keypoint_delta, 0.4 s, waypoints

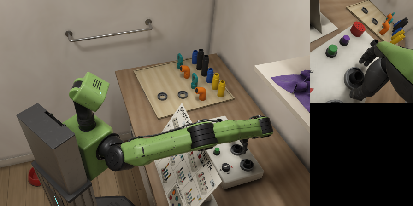R 353 1091 928, 5 100 -4, -42 5 90, 70, tips 15 5 124, 23 89 126, 6 90 125, -10 40 66. Base. Camera 1187, -1 67 75, 100 2 0

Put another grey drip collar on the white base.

R406387538527505536515487540t500498500i500502500m500501500r500500500 B500500500
